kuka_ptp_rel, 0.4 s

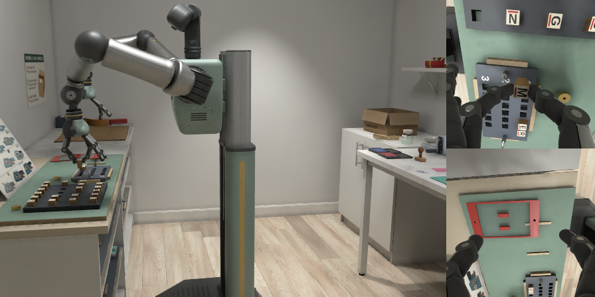R joints 144 49 -147 99 -75 30 -54, 511 -411 202, -1 -1 -100, -100 -1 1, 100, tips 0 -59 145, 23 101 130, 0 58 147, -23 102 129. L joints 114 20 -114 106 -71 21 -6, 481 78 106, -6 2 -100, 100 0 -6, 13, tips 0 17 144, 23 -83 143, 0 -14 146, -23 -86 141. Torso joints 658. Base. Camera 216 1772 454, -15 -97 -19, -99 16 0

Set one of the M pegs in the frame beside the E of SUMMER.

R: PTP_REL {A1 0.02, A2 -0.04, A3 0.05, A4 0.06, A5 -0.02, A6 0.01, A7 0.09}
R: GRIP(100.0)
L: PTP_REL {A1 -2.56, A2 -12.04, A3 2.15, A4 -10.38, A5 -0.14, A6 1.82, A7 2.64}
L: GRIP(0.2)
L: SET_index({index_x 0.0, index_y 2.2, index_z 0.9})
L: SET_ring({ring_x 0.0, ring_y 4.5, ring_z 2.2})
